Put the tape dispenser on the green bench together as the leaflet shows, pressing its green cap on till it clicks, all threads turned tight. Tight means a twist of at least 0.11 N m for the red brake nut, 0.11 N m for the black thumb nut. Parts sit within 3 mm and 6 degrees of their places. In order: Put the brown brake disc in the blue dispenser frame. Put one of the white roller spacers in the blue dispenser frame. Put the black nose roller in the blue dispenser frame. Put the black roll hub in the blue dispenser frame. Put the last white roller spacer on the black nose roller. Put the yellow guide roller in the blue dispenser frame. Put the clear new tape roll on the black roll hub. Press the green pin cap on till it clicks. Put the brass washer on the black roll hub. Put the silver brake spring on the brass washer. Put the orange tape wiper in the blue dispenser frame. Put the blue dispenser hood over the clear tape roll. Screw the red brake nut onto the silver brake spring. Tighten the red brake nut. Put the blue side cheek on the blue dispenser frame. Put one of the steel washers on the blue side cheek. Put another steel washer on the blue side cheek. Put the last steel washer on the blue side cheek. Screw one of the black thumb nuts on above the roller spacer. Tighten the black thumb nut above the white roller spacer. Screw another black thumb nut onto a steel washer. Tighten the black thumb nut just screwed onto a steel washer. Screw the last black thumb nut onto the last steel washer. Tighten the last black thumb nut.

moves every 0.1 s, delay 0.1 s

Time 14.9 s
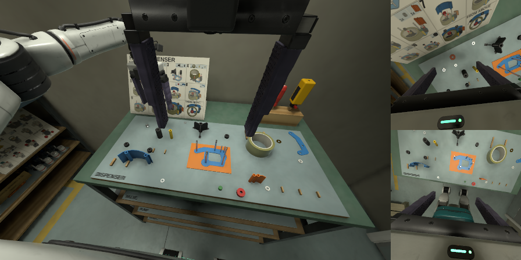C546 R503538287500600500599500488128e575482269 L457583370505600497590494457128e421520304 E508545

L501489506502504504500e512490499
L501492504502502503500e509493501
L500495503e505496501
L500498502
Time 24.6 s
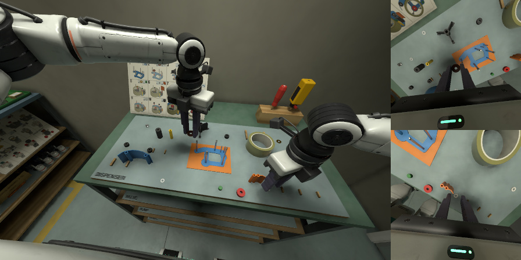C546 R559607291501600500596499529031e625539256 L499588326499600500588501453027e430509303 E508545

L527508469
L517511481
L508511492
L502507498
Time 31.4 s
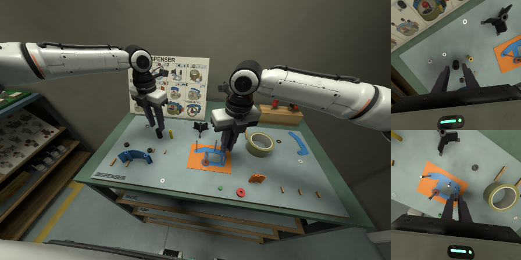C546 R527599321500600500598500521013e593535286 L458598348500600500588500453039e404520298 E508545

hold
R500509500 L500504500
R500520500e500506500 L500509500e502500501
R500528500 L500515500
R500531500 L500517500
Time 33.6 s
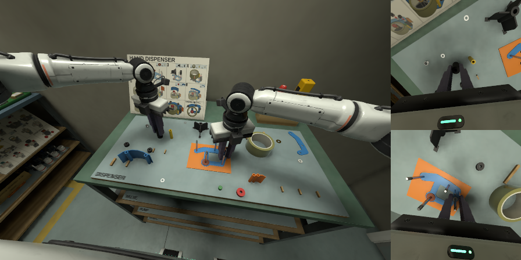C546 R528612321500600500598500522021e594541286 L458606349500600500588501453022e404522299 E508545

R499480499 L501477500
R500460501 L502463499
R505455500500501500509e503475498 L508457496e505479497
R515461499 L517458493499499500500
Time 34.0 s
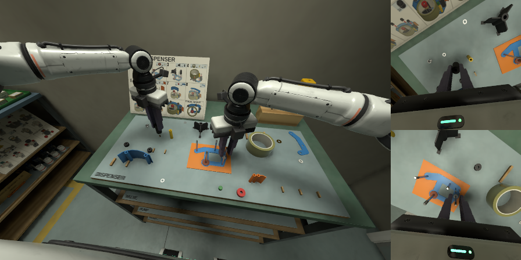C546 R528600321500600500598500521022e594534285 L459593348500600501588500453022e405516297 E508545

R528474498 L528465489499498500500
R542488497 L538476484500497500500
R551499497 L545485482500497500500e527486506
R554504497 L548490480500497500500
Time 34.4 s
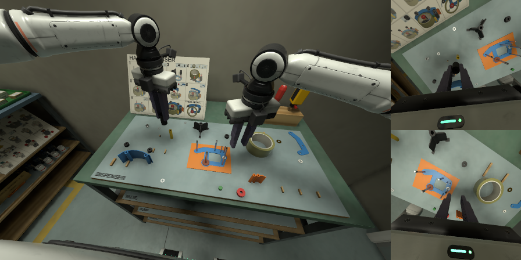C546 R542591320500600500598500521031e607531277 L473580342500600500590500456022e414509299 E508545

R555505496 L549493480500496500500
R555505496 L550494479500496500500
R554506497 L550495479500496500500e537492503
R553510497 L550496480500497499500e538493501
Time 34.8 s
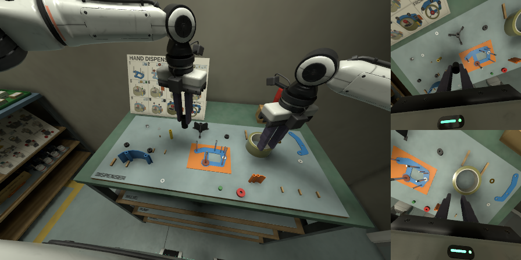C546 R563593319500600500598500521031e618534267 L492577335499600500592501461022e425507301 E508545

R552515497e519503472 L549498480500497499500e539496500
R551520497 L549500480500496499500e541498499
R547522497 L546504481500497499500e539501498
R542524497 L540510483500498499500e534505498
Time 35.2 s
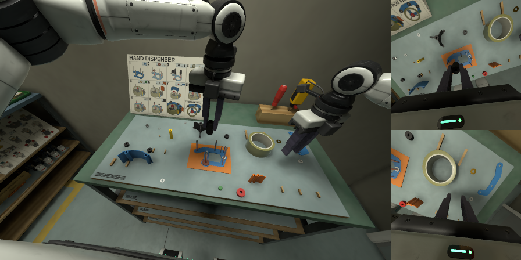C546 R589600317499600500598501521031e628536252 L517576325499600500594501467022e448505301 E508545

R532521498 L528517488500498499500e525508499
R519515498 L515522494e514510502
R509508499 L506521498e505509503
R503503500500500499500 L502516500500500500500
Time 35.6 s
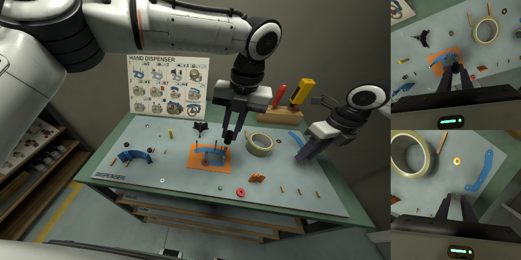C546 R601608316500600500598501521031e630538247 L527584320499600500595500469022e455508301 E508545

L500509500
hold
hold
hold
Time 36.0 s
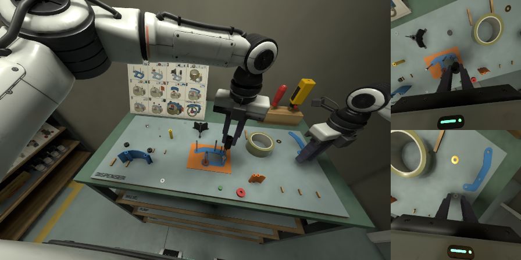C546 R602609317500600500598500521031e630538247 L528587320499600500595501469022e456510302 E508545

hold
L500502500
L499504500
L499507500
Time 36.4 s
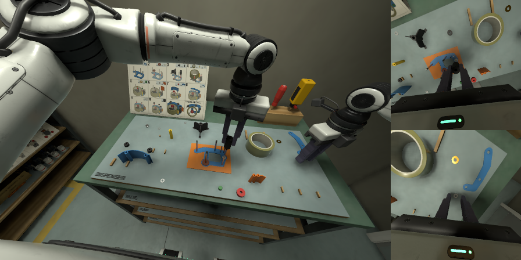C546 R602609317500600500598500521031e630538247 L527588320499600500595501469022e456510302 E508545

L500507500
L500505500
hold
hold
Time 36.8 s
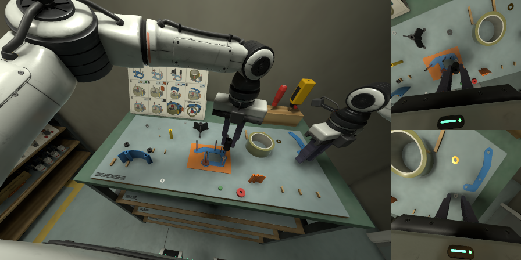C546 R602609317500600500598500521031e630538247 L527590320499600500595501469022e456511302 E508545

hold
L500509500
L500518500
L500527500
L500530500
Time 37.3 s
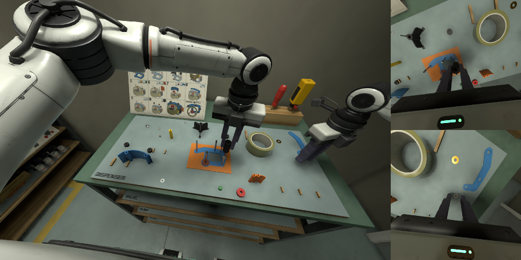C546 R602609317500600500598500521031e630538247 L527595320499600500595501469022e456515303 E508545

L500524500e502509502
L500514500500500500510
R500500500 L500505500500500500509
hold
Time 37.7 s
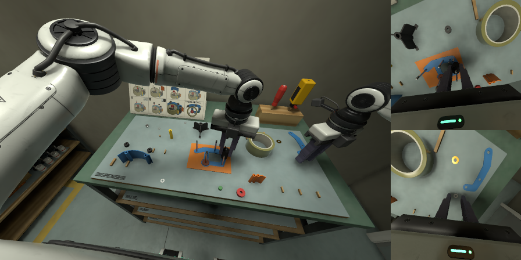C546 R602609317500600500598500521031e630538247 L527604320499600500595501469022e457518304 E508545

hold
hold
hold
L500499500
L500493500
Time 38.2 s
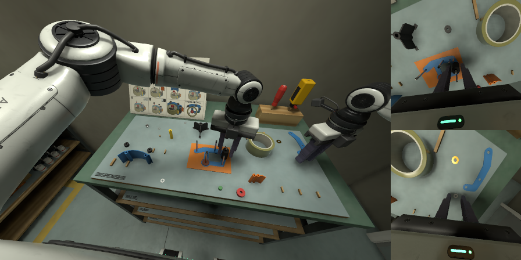C546 R602609317500600500598500521031e630538247 L527604320499600500595501469031e457518304 E508545

L500484500
L500471501
L499462503500501500500
L495464511500507500500
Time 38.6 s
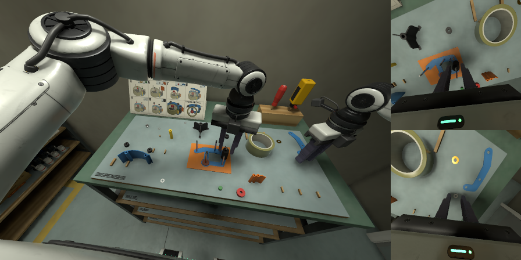C546 R602609317500600500598500521031e630538247 L527595320499600500595501469031e456513303 E508545

L491473521500513500486e495492498
L487486533500520500500e495501501
L483498542500525500500e496509504
L481505546500527500500
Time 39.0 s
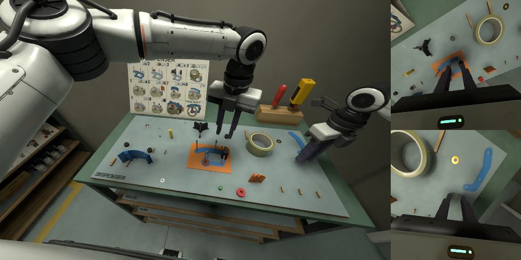C546 R602608317500600500598500521031e630538248 L523585332500600500585500447017e453513303 E508545

L481508547500528500500
L481511545501528500500
L483513541501526500500
L487517533501520501500
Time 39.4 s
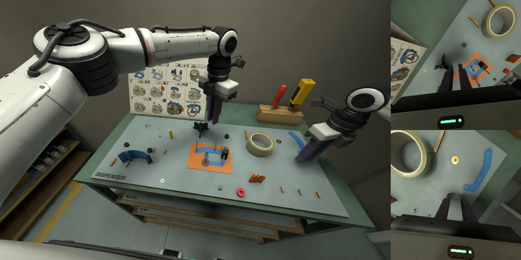C546 R602609317500600500598500521031e630538247 L514589352500600499556499417017e456522305 E508545

L492520522501513501500
L496517511501507500500
L499512504
hold
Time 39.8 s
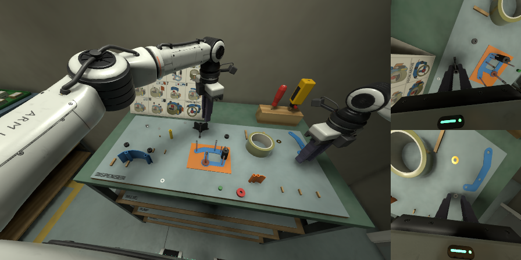C546 R602609317500600500598500521031e630538247 L510596360500600499541500409017e459527305 E508545

hold
hold
hold
L500505500
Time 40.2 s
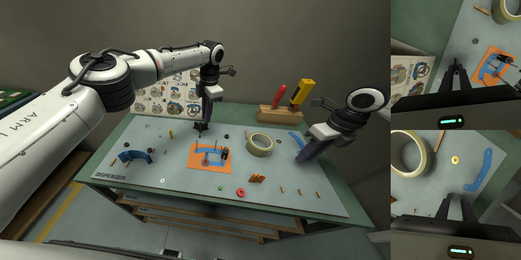C546 R602609317500600500598500521031e630538247 L511597360500600500541500409017e459528305 E508545

L500511500
L500517500
L500519501
L500516500e500504500
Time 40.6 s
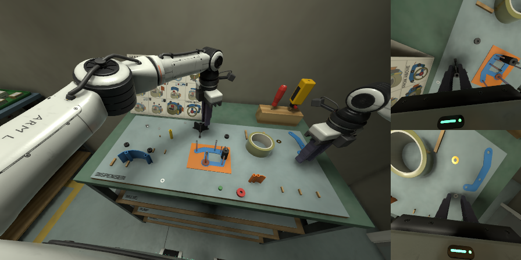C546 R602609317500600500598500521031e630538247 L510604360500600500541500409017e459531306 E508545

L500510500500500500483
L500504500
hold
hold
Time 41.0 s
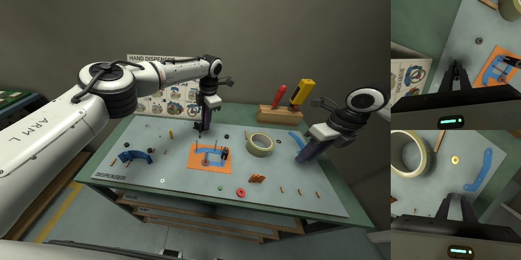C546 R602609317500600500598500521031e630538247 L510607360500600500541500409017e459532306 E508545

hold
hold
L500498500
L500493499500499500500
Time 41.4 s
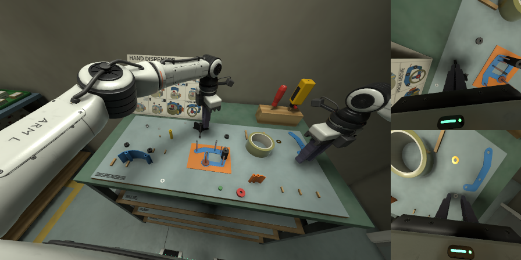C546 R602609317500600500598500521031e630538247 L510606360500600500541500409002e459532306 E508545

L500486497500497500500
L500477488500491500500
L499470479500485500500
L499468470500478500500
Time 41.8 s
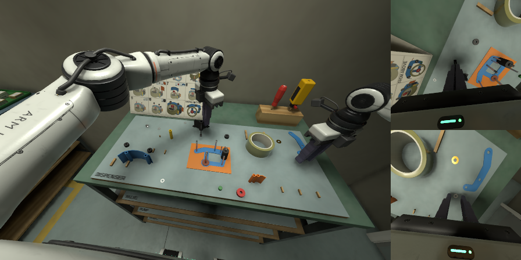C546 R602609317500600500598500521031e630538247 L510597355500600501553501415002e453524306 E508545

R500500500 L499470462499472500500e477470497
L499472458499470500500
L499475458498470500500
L499481458498469500500
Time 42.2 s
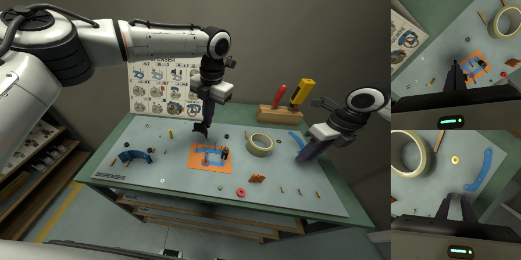C546 R602609317500600500598500521031e630538248 L510584338500600501584501446002e443512304 E508545

L499489459499470500500e488479493
L499499466499475500500e492484494
L499507473498480500500
L499511485499488500500
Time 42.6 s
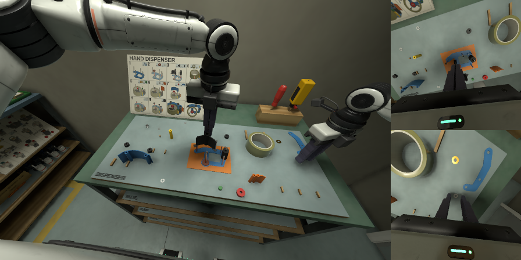C546 R602609317500600500598500521031e630538248 L510583323500600500598500482002e438505302 E508545

L501510494499495500500
L501506498
L500502499500500500500
hold
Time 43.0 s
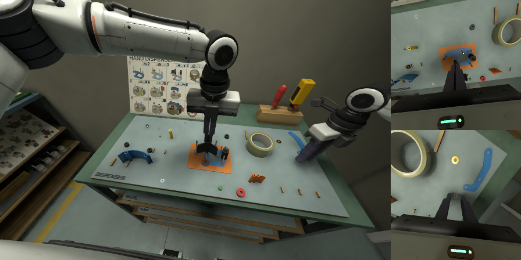C546 R602609317500600500598500521031e630538247 L510586321499600500599500486002e438506302 E508545

L500499500
hold
hold
L500502500
L500505500
